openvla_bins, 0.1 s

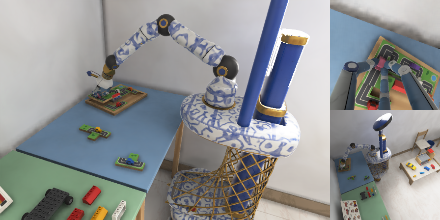R -380 -94 1323, -46 59 66, 52 -42 74, 7, tips 0 -24 146, 5 1 147, -5 1 147. Base. Camera 1436, 7 -86 -51

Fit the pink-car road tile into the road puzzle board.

128 130 129 128 128 128 31 128 128 128 128 128 128 128 128 128 128 128 128
